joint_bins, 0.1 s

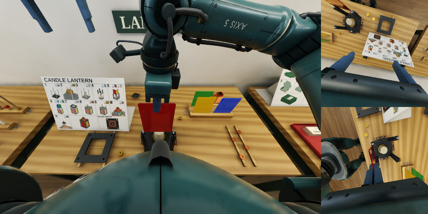R joints 103 16 -77 113 -72 96 10, 310 11 338, -1 6 -100, 100 0 -1, 2. L joints 147 34 -127 77 -47 101 -148, 462 250 492, 0 0 -100, 0 100 0, 110. Torso joints 500. Base. Head 0 49. Camera 108 0 566, 66 0 -75, 0 -100 0

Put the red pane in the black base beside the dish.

127 128 127 129 127 127 128 0 128 128 128 128 128 128 128 255 128 128 128 128 128 128
